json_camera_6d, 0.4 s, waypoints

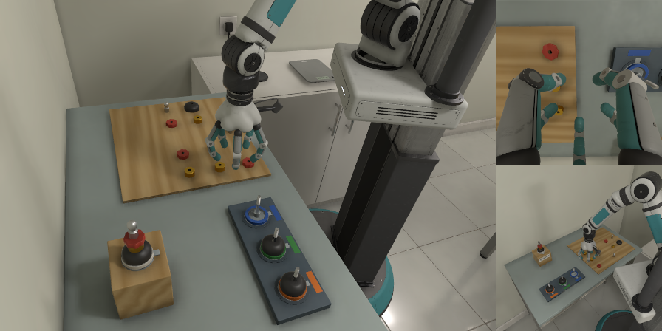R -32 -33 905, -8 77 63, -56 49 -67, 76, tips 0 -46 147, 44 -14 147, 27 37 147, -27 37 147, -44 -14 147. Base. Camera 668, 8 -77 -64
{"arm": {"position": [-0.032, -0.033, 0.905], "rotation": [0.827, 0.406, -0.389, -0.557, 0.491, -0.670], "gripper": 0.076, "thumb": [0.000, -0.046, 0.147], "index": [0.044, -0.014, 0.147], "middle": [0.027, 0.037, 0.147], "ring": [-0.027, 0.037, 0.147], "little": [-0.044, -0.014, 0.147]}, "base": [0.000, 0.000, 0.000]}

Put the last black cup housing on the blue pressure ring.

{"arm": {"position": [-0.091, -0.115, 1.015], "rotation": [0.826, 0.411, -0.386, -0.557, 0.494, -0.667], "gripper": 0.076, "thumb": [0.000, -0.045, 0.147], "index": [0.044, -0.014, 0.147], "middle": [0.027, 0.037, 0.147], "ring": [-0.027, 0.037, 0.147], "little": [-0.044, -0.014, 0.147]}, "base": [0.000, 0.000, 0.000]}
